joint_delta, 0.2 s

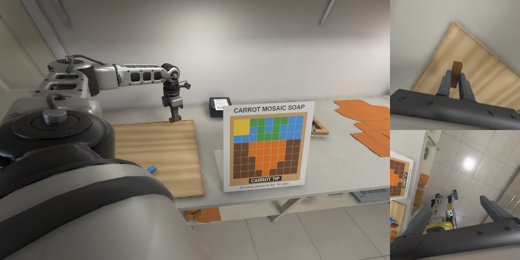R joints -17 136 40 104 -45 92 -142, 365 -255 393, 0 0 -100, 0 -100 0, 110. L joints 70 84 -82 84 -91 78 -13, 383 537 91, 0 0 -100, -22 -98 0, 18. Torso joints 479. Base. Head 49 42. Camera 95 63 498, 49 56 -67, 75 -66 0

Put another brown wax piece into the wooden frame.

L501470505514486508569482 B500500500 E500500
